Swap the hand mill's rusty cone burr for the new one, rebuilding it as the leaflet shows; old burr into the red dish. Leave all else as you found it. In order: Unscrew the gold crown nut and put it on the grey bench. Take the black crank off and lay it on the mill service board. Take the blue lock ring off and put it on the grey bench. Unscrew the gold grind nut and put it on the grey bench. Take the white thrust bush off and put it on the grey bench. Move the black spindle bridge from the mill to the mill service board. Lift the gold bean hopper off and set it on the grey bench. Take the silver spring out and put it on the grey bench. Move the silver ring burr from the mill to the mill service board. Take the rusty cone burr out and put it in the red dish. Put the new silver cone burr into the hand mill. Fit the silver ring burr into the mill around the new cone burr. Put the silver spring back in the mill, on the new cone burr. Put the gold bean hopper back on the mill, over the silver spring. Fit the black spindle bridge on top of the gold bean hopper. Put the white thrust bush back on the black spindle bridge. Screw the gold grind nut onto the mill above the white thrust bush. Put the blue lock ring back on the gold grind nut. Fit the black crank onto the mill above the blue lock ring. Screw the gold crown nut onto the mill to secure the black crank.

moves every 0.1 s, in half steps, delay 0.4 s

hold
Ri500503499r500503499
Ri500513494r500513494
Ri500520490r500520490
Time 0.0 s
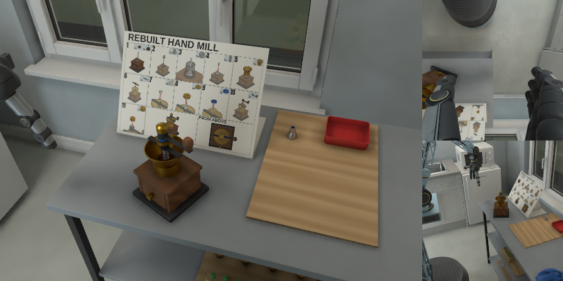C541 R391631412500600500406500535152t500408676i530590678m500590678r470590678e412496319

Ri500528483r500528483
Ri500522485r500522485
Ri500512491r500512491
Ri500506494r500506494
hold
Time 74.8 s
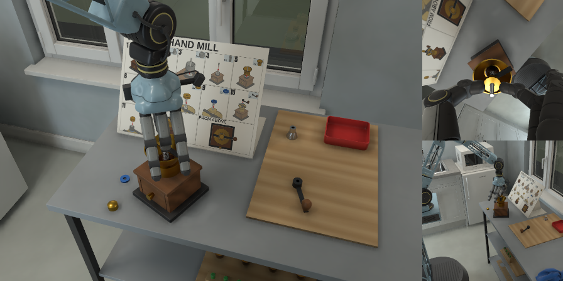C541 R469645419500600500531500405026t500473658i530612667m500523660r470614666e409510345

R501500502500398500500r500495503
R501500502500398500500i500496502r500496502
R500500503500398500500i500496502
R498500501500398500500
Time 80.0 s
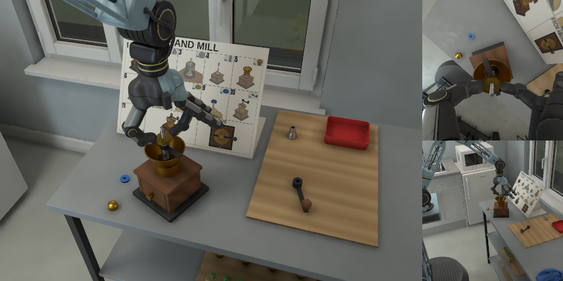C541 R470644419500600500593500537031t500472658i530625657m500526660r470623658e428506337

R500500500500600500500
R502500499500600500500
R500500500500600500500e457512517
R499500498500600500500t500502500m500498500
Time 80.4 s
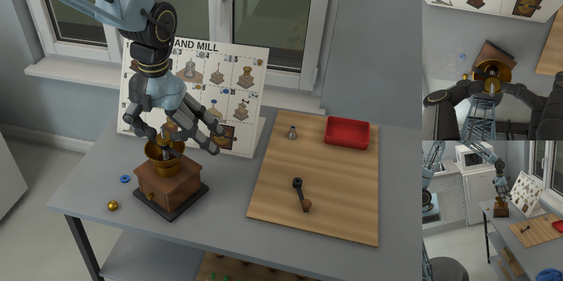C541 R470645419500600500595500469031t500472658i530625657m500526660r470623658e421507339

R499500498500600500500t500505500m500495500
R500500497500596500500t500500499m500495500
R502502499500564500500t500500499m500499499
Rt500503498i500497503m500497498r500499500
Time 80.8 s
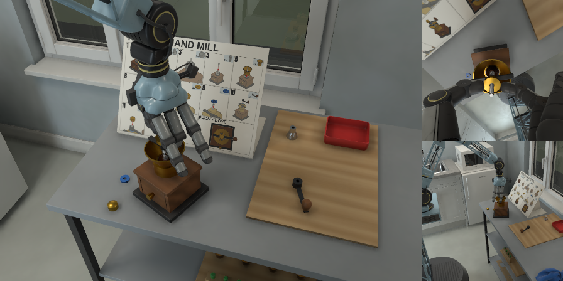C541 R470645419500600500552500414030t500472658i530625657m500526660r470623658e414508342

R500500500500504500500i500494505r500497502
R500500500i500494506m500496499r500496503
Rt500504498i500494505m500495498r500498502
R500500500499482498500t500505498i500493505m500494498r500499501
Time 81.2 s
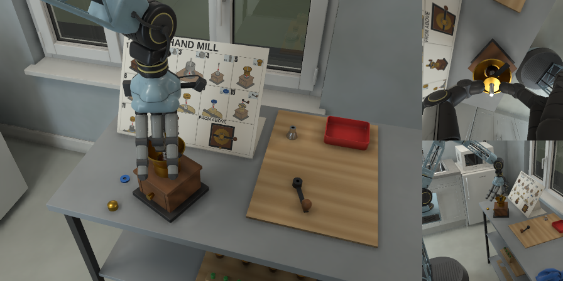C541 R469644419500600501499501400027t500473658i530625657m500523660r470623658e407511345

R500500500499444498500m500493497r500499501
R501500502500412500500t500506498i500497502m500492497r500498502
R503500500500398500500i500501500r500497502
R501500502500398500500t500507497i500501499m500491496r500496503
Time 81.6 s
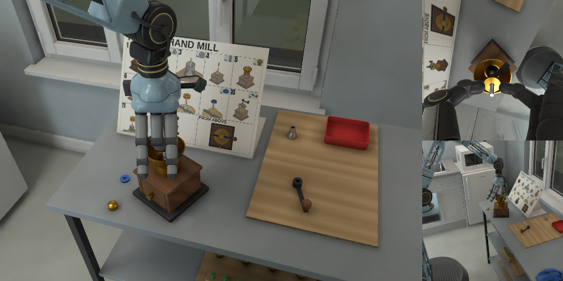C541 R469644419500600501499501400026t500473658i530618663m500523659r470615666e406511345

R501500502500398500500r500495503
R501500502500398500500i500497502r500495503
R501500502500398500500i500494504r500497502
R501500502500398500500r500495503
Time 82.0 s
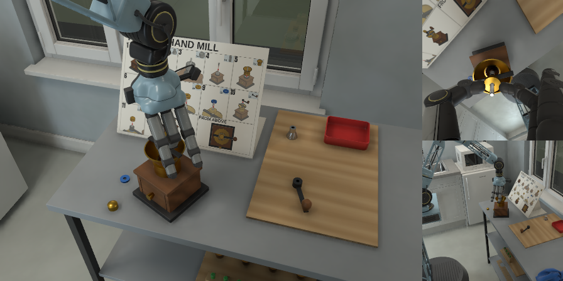C541 R470644419500600500556500417025t500474658i530609669m500522659r470612667e412509343

R501500502500398500500i500497501
R498500501500400500500r500497502
R498500501500400500500i500499500r500498501
R498500501500398500500i500495502
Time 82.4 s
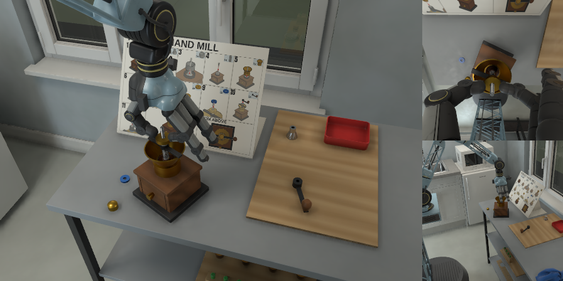C541 R470644419500600500596500473025t500474658i530606671m500523659r470607670e419507340

R498500501500398500500i500494503r500499500
R498500501500398500500i500494503r500499500
R498500501500398500500i500495502r500498501
R498500501500398500500r500496502
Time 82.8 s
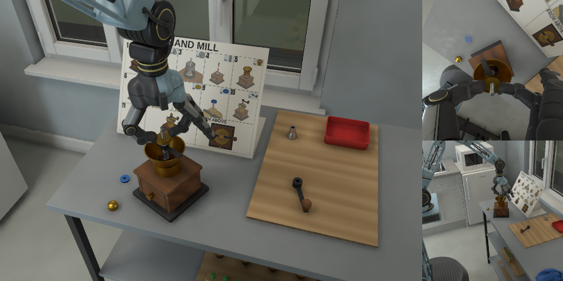C541 R470644419501600500590500543025t500474658i530603672m500523660r470603673e426506337

R498500501500400500500
R497500500500400500500
R497500500500398500500
R499500498498398501500r500498501
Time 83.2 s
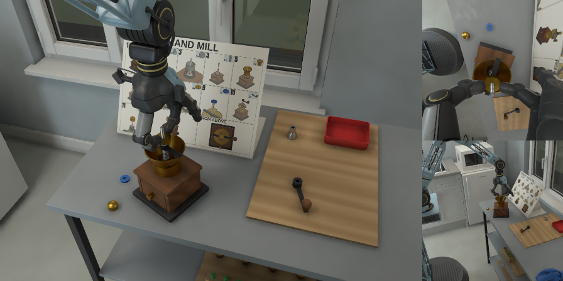C541 R469644419501600500540500592025t500474658i530596676m500523660r470601674e433505334

R499500498498398501500
R499500498500398500500
R499500498500398500500
R499500498500400500500
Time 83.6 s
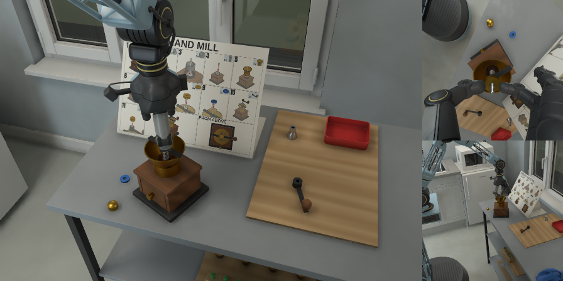C541 R469644419501600500471500596025t500474658i530595676m500523660r470598675e439505332

R499500498500400500500
R500500497500398500500
R500500497500398500500
R500500497500398500500
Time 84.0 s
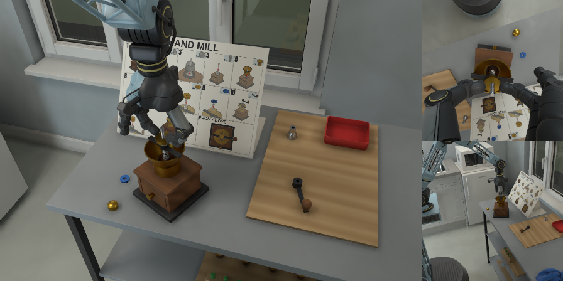C541 R469644419500600500415500553025t500474658i530595676m500523659r470597676e446506330

R500500497500398500500
R500500497500398500500
R502500499500404500500t500505497m500493497
R502500499500442500500t500502499m500497499
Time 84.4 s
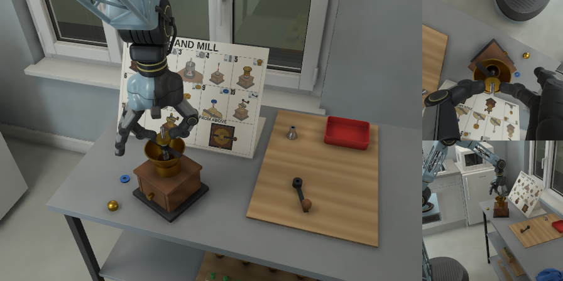C541 R469644419500600500401500485025t500474658i530595676m500523660r470597676e453507327

R502500499500490500500t500499500m500501500
R499500498500544500500
R499500498500580500500t500498500
R498500501500598500500m500502500
